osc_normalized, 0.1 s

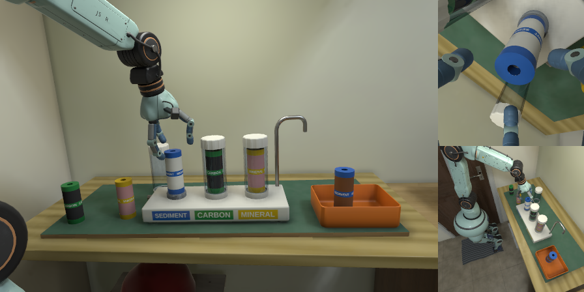R 406 -203 207, 30 -14 -94, -7 98 -17, 82, tips 0 -50 147, 42 25 147, -42 24 147. Base. Camera -383 -359 385, 97 4 -23, 2 -100 -6

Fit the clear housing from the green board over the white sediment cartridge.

[0.026, 0.016, 0.138, -0.002, 0.035, 0.031, -0.31, 0.000, 0.000, 0.000, 0.000, 0.000, 0.000, 0.000, 0.000, 0.000, 0.000, 0.000, 0.000]
